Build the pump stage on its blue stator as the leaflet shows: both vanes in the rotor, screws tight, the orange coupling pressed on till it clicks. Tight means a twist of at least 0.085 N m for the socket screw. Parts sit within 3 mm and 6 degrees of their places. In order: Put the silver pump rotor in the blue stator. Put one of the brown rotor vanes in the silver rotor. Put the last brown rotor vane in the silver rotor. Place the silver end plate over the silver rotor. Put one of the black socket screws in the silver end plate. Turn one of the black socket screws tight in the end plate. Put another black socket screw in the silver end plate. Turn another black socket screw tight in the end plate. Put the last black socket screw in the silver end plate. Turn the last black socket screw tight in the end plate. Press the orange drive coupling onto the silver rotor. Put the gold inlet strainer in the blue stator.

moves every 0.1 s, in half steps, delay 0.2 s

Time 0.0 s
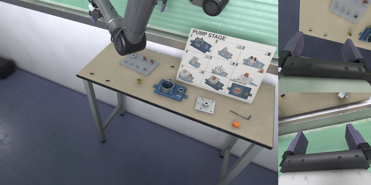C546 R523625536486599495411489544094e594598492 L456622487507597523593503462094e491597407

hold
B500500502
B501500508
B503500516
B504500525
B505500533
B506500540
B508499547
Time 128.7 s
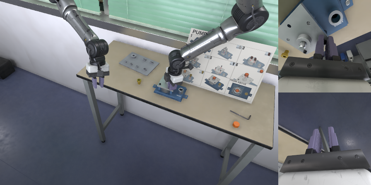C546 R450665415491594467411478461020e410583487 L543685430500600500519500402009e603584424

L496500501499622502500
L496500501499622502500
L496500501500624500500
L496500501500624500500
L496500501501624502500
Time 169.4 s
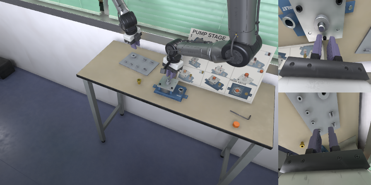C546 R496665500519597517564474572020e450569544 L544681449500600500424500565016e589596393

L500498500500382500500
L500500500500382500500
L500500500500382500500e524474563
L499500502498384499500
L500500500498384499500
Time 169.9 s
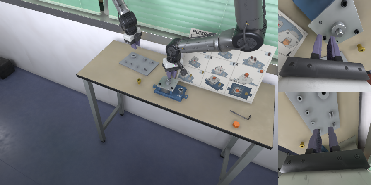C546 R496665500519597517564474572020e450569544 L544681449500600500405500467016e599591408

L499500502500384500500
L500500500499384502500
L500500500500384500500
L500498500500382500500
L500498500500382500500
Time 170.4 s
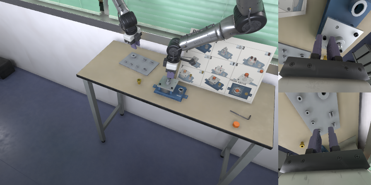C546 R496665500519597517564474572020e450569544 L544681450500600500480500402016e603583427

L500500500500384500500e476464578
L500502500498392499500
L500514500498430499500
L499524502500472500500
L499522498
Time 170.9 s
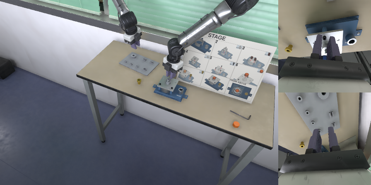C546 R496665500519597517564474572020e450569544 L544681449500600500573500432016e598573447

hold
hold
hold
L500500500500500500484
hold
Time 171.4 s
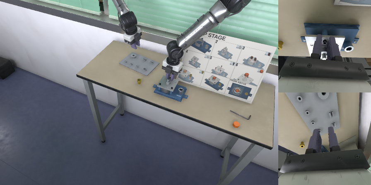C546 R496665500519597517564474572020e450569544 L544684450500600500581500441016e595574449

hold
hold
hold
hold
L500500500500508500500
L500500500500546500500
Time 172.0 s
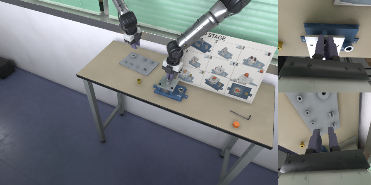C546 R496665500519597517564474572020e450569544 L544684450500600500581500441009e595574449

L500500500500590500500
L500500500500614500500
L500500500500618500500e522538415
L500500500500618500500
L500500500499618502500
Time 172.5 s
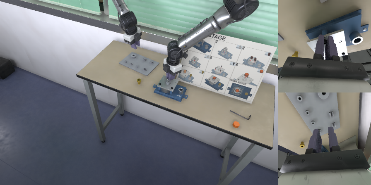C546 R496665500519597517564474572020e450569544 L544684450500600500541500409009e599579439

L500500500499618502500
L500500500500618500500
L500500500500618500500
L500500500500618500500
L500500500500618500500
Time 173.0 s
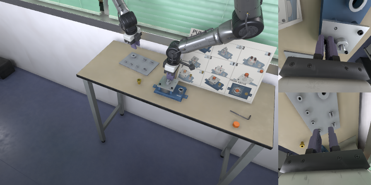C546 R496665500519597517564474572020e450569544 L544684450500600500442500419009e600588419

L500500500500616500500
L500500500500618500500
L500500500500618500500
L500500500500618500500
L500500500499616502500
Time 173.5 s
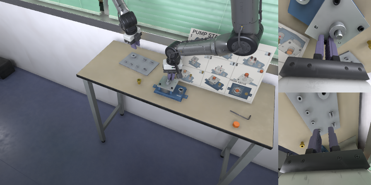C546 R496665500519597517564474572020e450569544 L544684450500600500400500510009e593594402

L500500500499618502500e444520447
L500500500500618500500
L500500500500618500500
L500500500500616500500
L500500500500618500500
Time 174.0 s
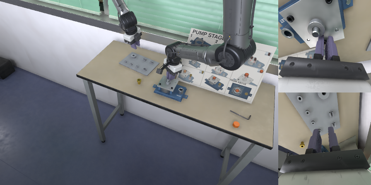C546 R495665500519597517564474572020e450569544 L544684450500600500459500591008e581599388

L499500502500618500500
L499500502500616500500
L500500500500608500500
L500500500500572500500
hold
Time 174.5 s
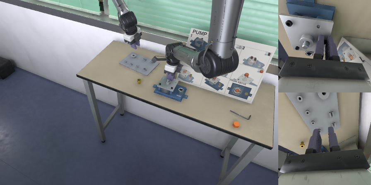C546 R496665500519597517564474572020e450569544 L544685450500600500558500581008e563601379

hold
hold
L500500500500500500510
L500500500500500500508
hold
hold
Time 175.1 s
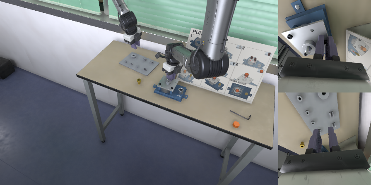C546 R496665500519597517564474572020e450569544 L544685450500600500581500559008e557602378

hold
hold
L500498500
L499484502
L500474500500492500500
L500478500500452500500
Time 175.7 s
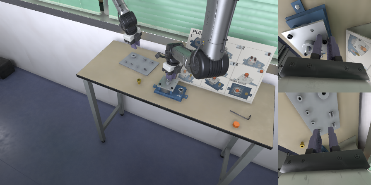C546 R496665500519597517564474572020e450569544 L544684450500600500581500559016e557602378

L500492500500408500500
L501500502500384500500
L500500500500378500500
L501500498500378500500
L501500498500380500500
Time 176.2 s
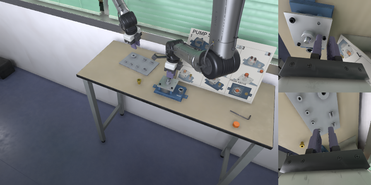C546 R496665500519597517564474572020e450569544 L544681450500600500540500592016e568601379

L500500500499380502500
L499500502498380501500
L502500501498380499500
L500500500500378500500
L500500500499378502500
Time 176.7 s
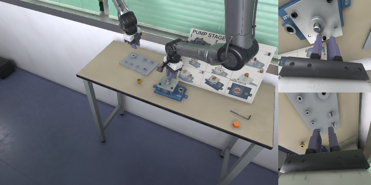C546 R496665500519597517564474572020e450569544 L544681450500600500438500579016e585598390

L500500500499380502500
L499500502500380500500
L498500499500378500500
L500500500500378500500
L499498502499380502500
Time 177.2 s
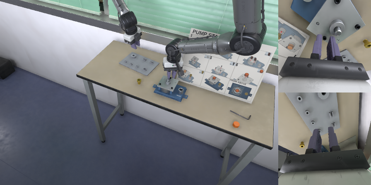C546 R496665500519597517564474572020e450569544 L544681450500600500401500483016e597592404

L499498502500380500500
L499500502500380500500
L500500500498380499500
L500500500498380499500
L500500500500378500500e491464578
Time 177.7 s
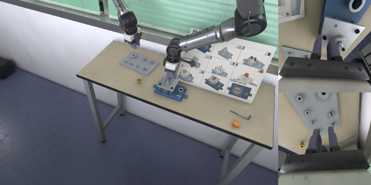C546 R496665500519597517564474572020e450569544 L543681450500600501468500405016e603584423

L500500500500378500500
L500500500500380500500
L499502502500388500500
L500514500498428499500
L501524498498470499500
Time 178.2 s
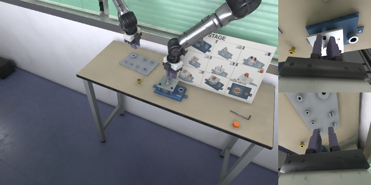C546 R496665500519597517564474572020e450569544 L544681450500600500568500427016e599575445

L501520498
hold
hold
hold
L500500500500502500484
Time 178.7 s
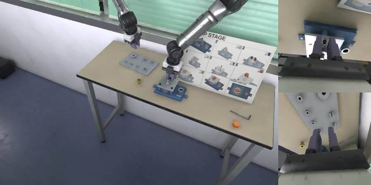C546 R496665500519597517564474572020e450569544 L544684450500600500588500453016e594573451

L500500500
hold
hold
hold
hold
L500500500500508500500
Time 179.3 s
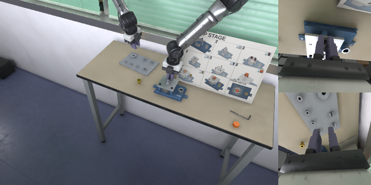C546 R496665500519597517564474572020e450569544 L544684450500600500588500452009e594574450

L498500499500546500500
L498500499500590500500e533532432
L498500499500616500500
L498500499499622502500
L498500499499622502500
L498500499500622500500
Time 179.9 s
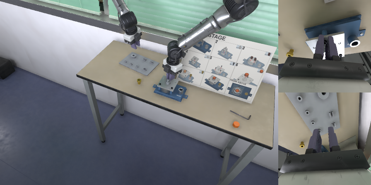C546 R496665500519597517564474572020e450569544 L544684450500600500552500415009e599579440

L498500499500622500500
L498500501500622500500
L498500501500622500500
L498500501500622500500
L498500501500622500500
